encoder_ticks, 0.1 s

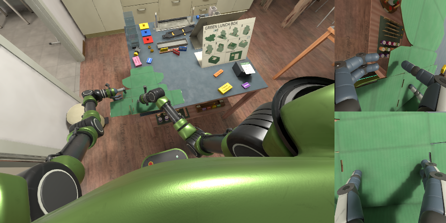R joints -24 6 93 27 -61 101, 567 9 19, 44 -5 -89, -5 -100 3, 126, tips 0 -75 146, 12 74 147, -12 75 146. L joints 15 35 34 77 -87 59, 670 181 -2, 24 -57 -79, 5 -80 59, 43, tips 0 31 129, 12 -30 131, -12 -30 131. Torso joints 578. Base. Camera 91 -14 821, 39 -11 -91, -26 -97 0
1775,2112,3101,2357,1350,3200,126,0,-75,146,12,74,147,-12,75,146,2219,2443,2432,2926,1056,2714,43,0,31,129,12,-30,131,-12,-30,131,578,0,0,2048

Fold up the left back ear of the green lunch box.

1777,2109,3093,2362,1355,3196,117,0,-71,147,12,73,147,-12,66,149,2218,2448,2421,2927,1059,2707,43,0,31,129,12,-29,131,-12,-29,131,578,0,0,2048
